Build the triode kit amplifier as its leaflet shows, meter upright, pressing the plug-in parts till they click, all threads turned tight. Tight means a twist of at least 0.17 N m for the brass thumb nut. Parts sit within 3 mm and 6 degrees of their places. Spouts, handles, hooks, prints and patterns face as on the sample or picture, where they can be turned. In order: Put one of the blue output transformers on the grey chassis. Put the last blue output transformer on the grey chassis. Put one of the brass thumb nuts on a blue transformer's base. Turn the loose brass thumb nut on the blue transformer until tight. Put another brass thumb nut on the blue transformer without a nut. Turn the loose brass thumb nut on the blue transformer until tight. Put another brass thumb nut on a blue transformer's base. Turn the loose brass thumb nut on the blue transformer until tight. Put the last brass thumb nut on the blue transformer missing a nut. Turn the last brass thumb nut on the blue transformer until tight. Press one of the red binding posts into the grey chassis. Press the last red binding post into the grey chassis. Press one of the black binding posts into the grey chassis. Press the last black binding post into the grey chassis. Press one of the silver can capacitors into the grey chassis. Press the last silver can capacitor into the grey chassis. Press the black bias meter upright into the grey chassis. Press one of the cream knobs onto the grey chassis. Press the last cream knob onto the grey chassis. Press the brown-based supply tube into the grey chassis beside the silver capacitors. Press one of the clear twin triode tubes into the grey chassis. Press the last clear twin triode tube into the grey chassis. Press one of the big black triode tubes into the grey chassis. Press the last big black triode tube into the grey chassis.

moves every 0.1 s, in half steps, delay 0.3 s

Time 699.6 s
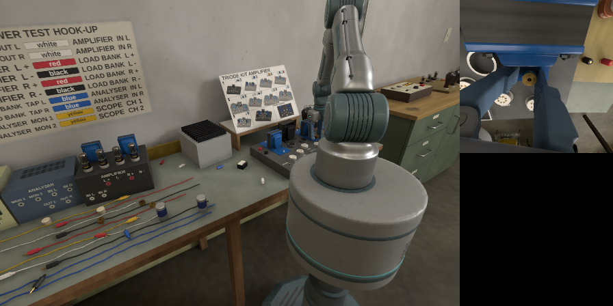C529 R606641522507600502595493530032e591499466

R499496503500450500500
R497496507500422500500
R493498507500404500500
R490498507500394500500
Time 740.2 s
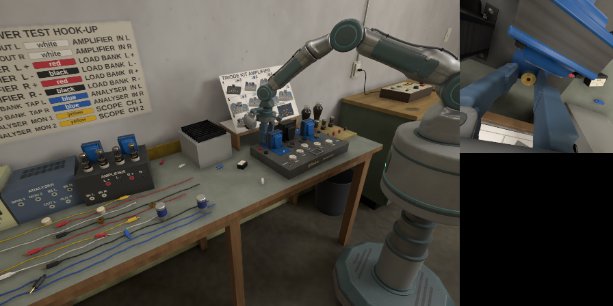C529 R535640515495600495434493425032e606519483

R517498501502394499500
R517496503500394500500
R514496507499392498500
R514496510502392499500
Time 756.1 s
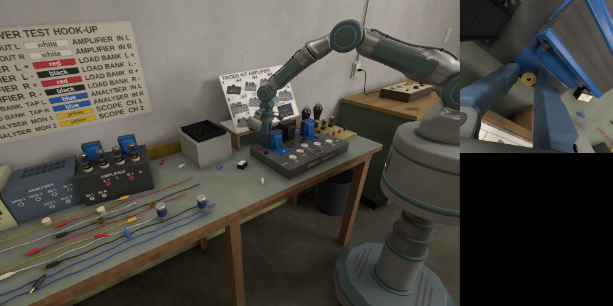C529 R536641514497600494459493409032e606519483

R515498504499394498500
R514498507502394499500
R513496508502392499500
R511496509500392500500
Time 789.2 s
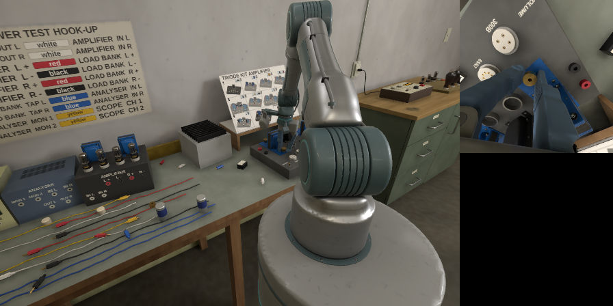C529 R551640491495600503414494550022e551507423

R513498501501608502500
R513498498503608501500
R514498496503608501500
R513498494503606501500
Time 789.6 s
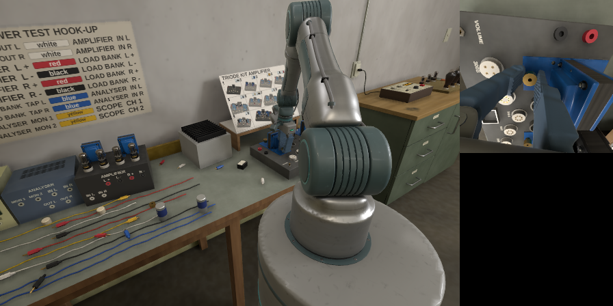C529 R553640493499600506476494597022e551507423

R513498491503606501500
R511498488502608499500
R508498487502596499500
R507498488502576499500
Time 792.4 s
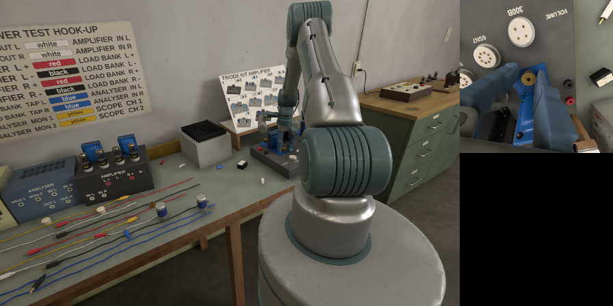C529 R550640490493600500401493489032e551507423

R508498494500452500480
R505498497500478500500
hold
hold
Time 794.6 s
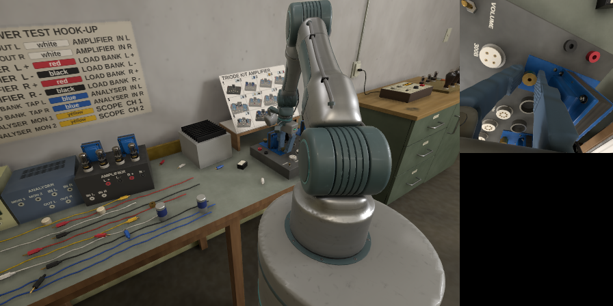C529 R552640493497600505447494585024e551507423

R512496492503610501500
R512496489503610501500
R509496489502610499500
R508496487502606499500
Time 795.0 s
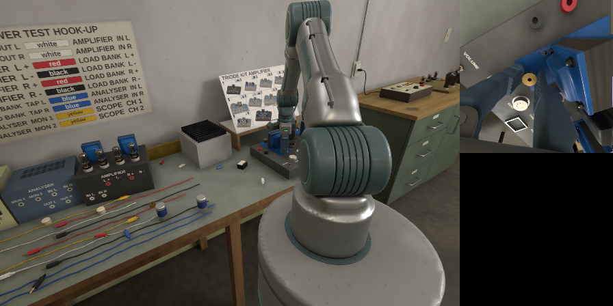C529 R555640493501600506525494597024e551507423

R506496487502588499500
R504496488502566499510
R502496492499536498508
R500496493499514498500
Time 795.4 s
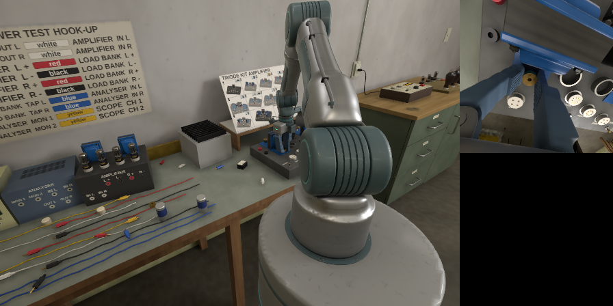C529 R557640492505600503585494552024e551507423

R498498497
R498498497502496499500
R500498500502476499500
R501498504500452500500
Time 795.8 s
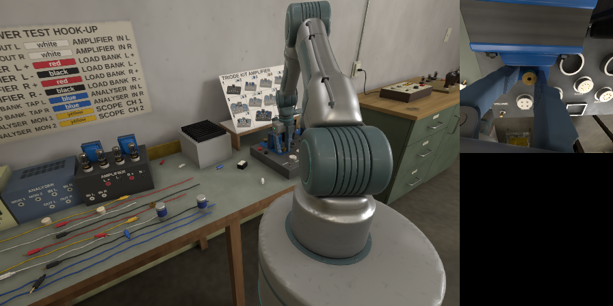C529 R557640491507600501595493531032e550507423

R497498507500424500500
R494496509500404500500
R490496507500396500500
R488496503500392500500
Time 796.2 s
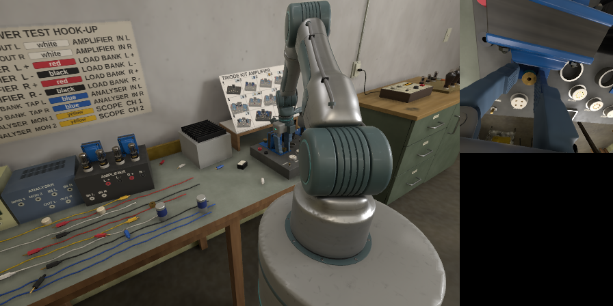C529 R557640492506600503584493554032e550507423

R487496502500392500500
R487496499502392499500
R488498496502392499500
R486496493500392500500
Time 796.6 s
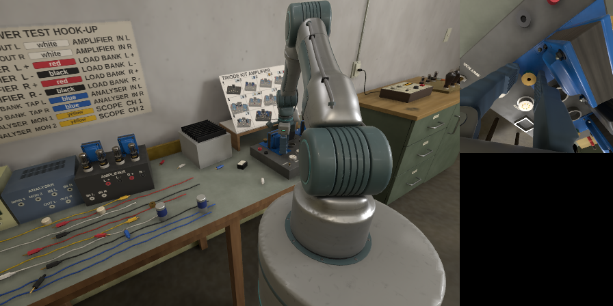C529 R555640493502600506522494597032e551507423

R489496491500394500500
R491496489500394500500
R493498486500392500500
R493498486500392500500
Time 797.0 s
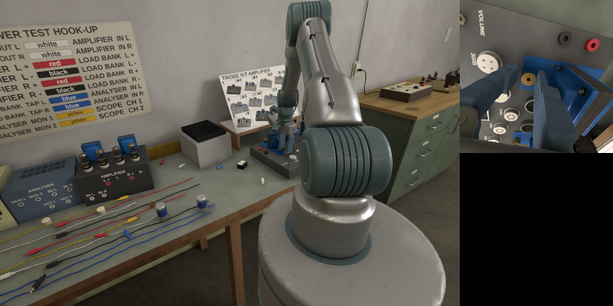C529 R552640493496600506437493578032e551507423

R496498483499392498500
R499496484499392498500
R502496484500392500500
R504498485498396501500
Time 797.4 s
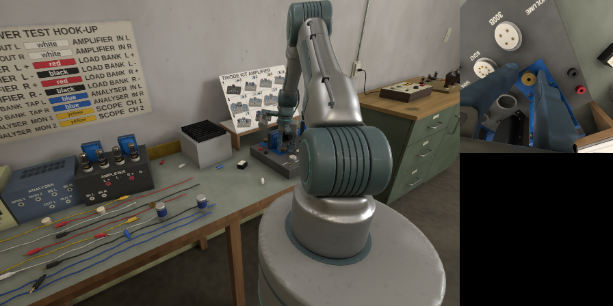C529 R550640491493600502402493519032e551507423

R507498488499414498500
R508498494499436498480
R507498496500466500500
hold
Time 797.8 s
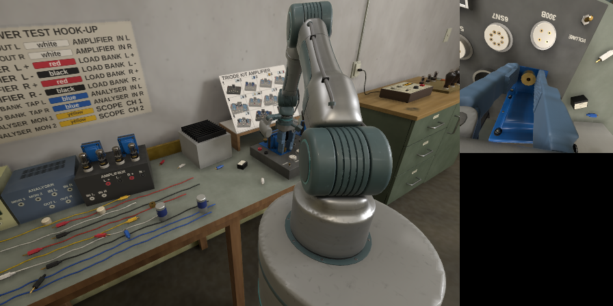C529 R551640488494600496417493445032e552507424

R501498497500500500500
hold
hold
R501496497500504500500
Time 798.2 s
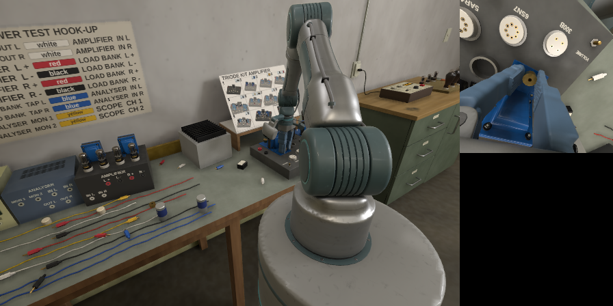C529 R552640488495600495431493428023e552508424

R499496498500524500500
R498496501500548500500
R496496505500576500500
R497498507500596500500
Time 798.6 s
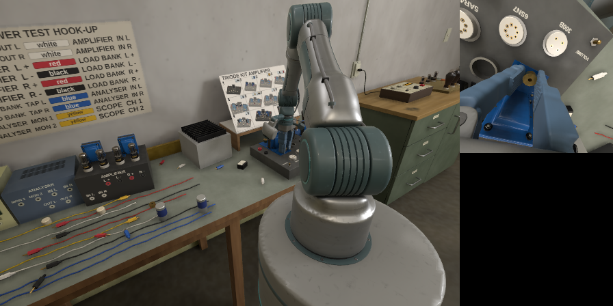C529 R552640488495600495429493430022e552508424

R498496508501606502500
R501496509501608502500
R503496508501606502500
R506496508503606501500
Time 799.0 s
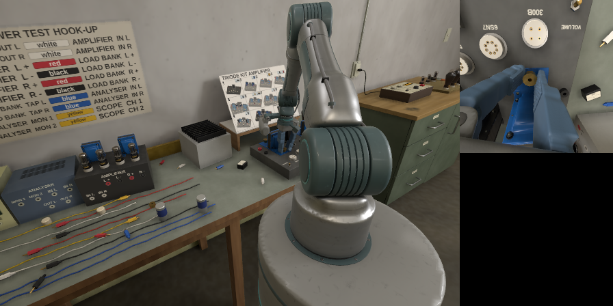C529 R551640490493600499400493493022e552508424

R507496507503608501500
R509496506503608501500
R509496503503608501500
R513496501503608501500
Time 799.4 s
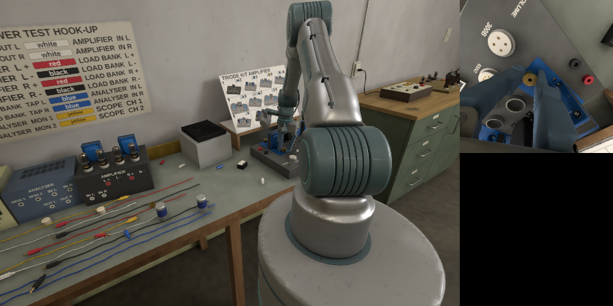C529 R551640492495600504419494558022e552507423

R513496498503606501500
R512496497503606501500
R513496494503608501500
R512496492503608501500
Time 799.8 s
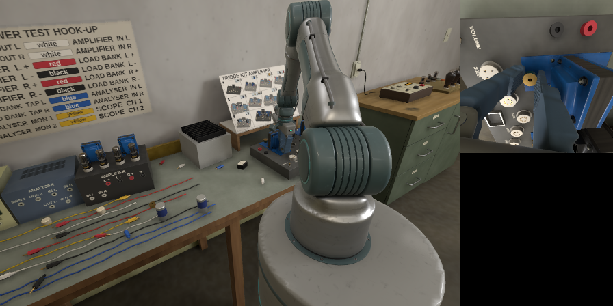C529 R553640493500600506486494599022e551507423

R511496491503608501500
R508496487502604499500
R507496488502586499500
R505496489502564499500
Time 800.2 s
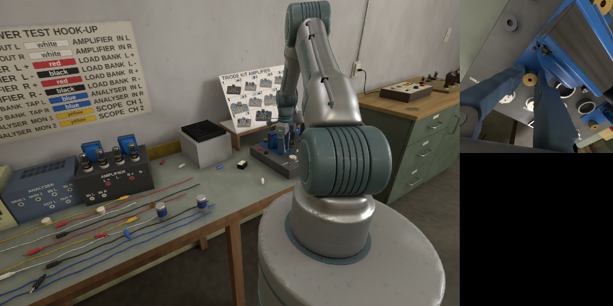C529 R556641492504600504561494579022e551507423

R502496492502534499500
hold
R501496494
hold
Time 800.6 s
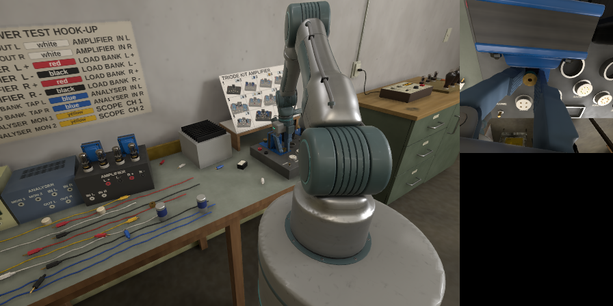C529 R557641491506600502595494532022e550507424

R501496494502500499510
hold
hold
hold
R499498498499494498500
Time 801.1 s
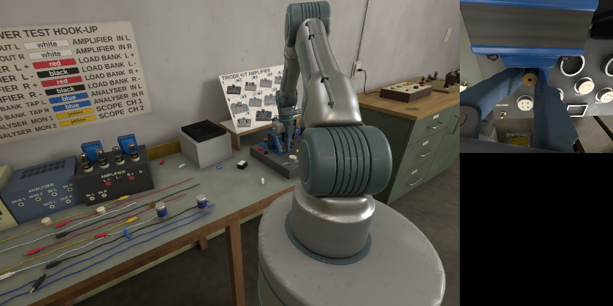C529 R557641491506600502595494530023e550507423

R501498502499474498500
R501496504500450500500
R499496506500424500500
R496496508500404500500
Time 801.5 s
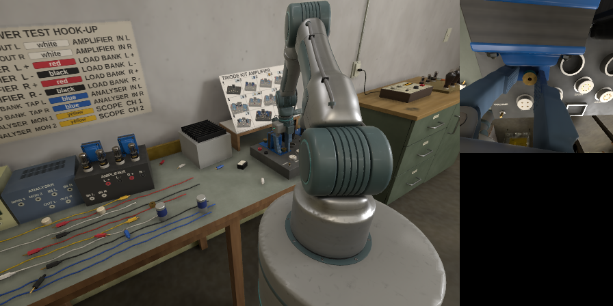C529 R557641491507600502594493534032e550507423

R490496507500394500500
R489496505502392499500
R487496502502392499500
R487498499500392500500
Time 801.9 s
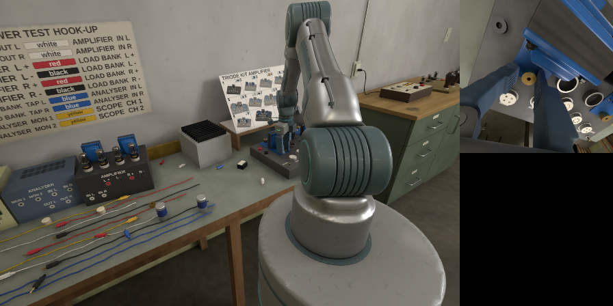C529 R556640493504600505558494581032e551507423

R485498496500392500500
R487498494500392500500
R489496491500392500500
R491496487500394500500
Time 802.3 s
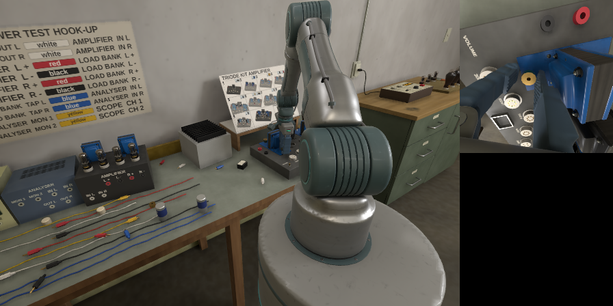C529 R554641494499600507482493598032e551507423

R493496486500394500500
R493496486500392500500
R494498484500392500500
R499498484500392500500
